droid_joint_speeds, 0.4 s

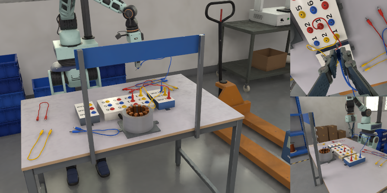R joints 5 47 54 93 -39 57 -28, 489 297 1039, 1 10 -100, -100 6 0, 11. Torso joints 451. Base. Camera 1983 -203 1546, -86 31 -41, 35 94 -3

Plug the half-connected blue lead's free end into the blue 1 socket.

[0.80, 0.62, 0.49, -0.16, 0.27, -0.33, -1.14, 1.00, 0.000, 0.000, 0.000, 0.000]
